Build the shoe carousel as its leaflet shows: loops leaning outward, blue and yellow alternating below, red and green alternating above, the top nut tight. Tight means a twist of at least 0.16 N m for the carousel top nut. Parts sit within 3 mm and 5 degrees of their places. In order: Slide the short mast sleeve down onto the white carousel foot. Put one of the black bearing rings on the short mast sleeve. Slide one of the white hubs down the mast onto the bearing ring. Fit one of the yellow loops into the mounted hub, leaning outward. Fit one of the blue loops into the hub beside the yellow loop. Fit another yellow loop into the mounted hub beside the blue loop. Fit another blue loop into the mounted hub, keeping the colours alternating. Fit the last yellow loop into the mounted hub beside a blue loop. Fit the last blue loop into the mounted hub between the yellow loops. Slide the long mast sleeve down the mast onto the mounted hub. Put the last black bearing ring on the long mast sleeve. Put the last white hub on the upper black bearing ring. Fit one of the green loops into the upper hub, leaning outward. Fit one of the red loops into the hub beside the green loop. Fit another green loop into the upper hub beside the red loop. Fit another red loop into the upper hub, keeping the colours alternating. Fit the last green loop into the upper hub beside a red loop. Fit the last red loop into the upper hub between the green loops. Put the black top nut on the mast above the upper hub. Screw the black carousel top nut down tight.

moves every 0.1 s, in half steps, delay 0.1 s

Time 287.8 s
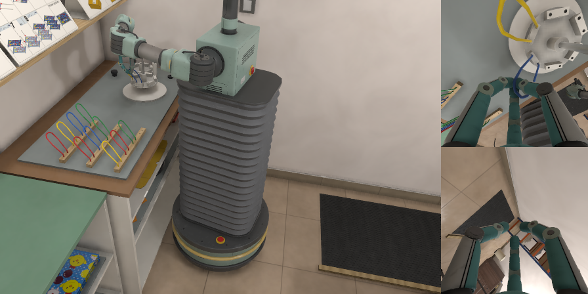C537 R580830693578557525552418524022t500481646i516510647m484510647e529733707 L396711677500600500546500589000t500507646i507497646m494496646e410647608

L527496484501476503500
L524496485501478503500
hold
hold
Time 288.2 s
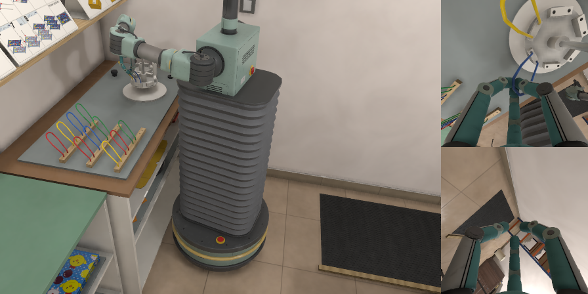C537 R580830693578557525552418524022t500481646i516510647m484510647e529733707 L398711676499600500538500592000t500507646i507497646m494496646e409646606

hold
hold
hold
hold
Lt500500499i498501498m502502498
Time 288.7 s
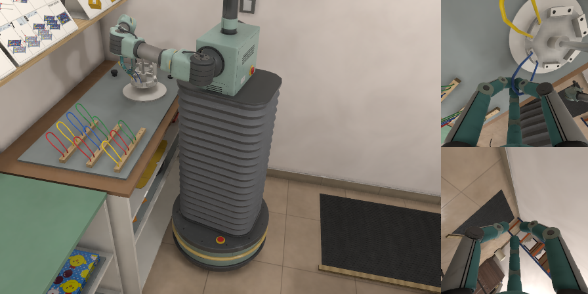C537 R580830693578557525552418524022t500481646i516510647m484510647e529733707 L398711676499600500538500593000t500507646i507497646m494496646e409646606

Lt500507500i505497499m494497499
Lt500512500i510494500m489494500
hold
Lm493496501
Li503498501
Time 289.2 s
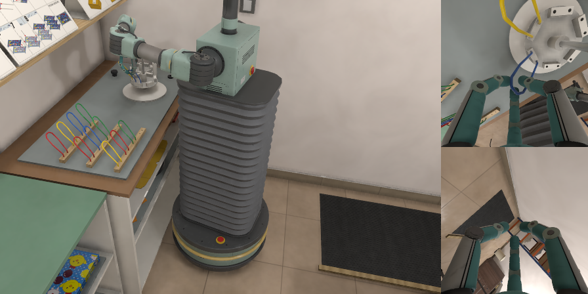C537 R580830693578557525552418524022t500481646i516510647m484510647e529733707 L398711676499600500538500593018t500518646i514492646m486492646e409646606

hold
L501494498
L501476496
L498454492
L489438469499504504500e491466473
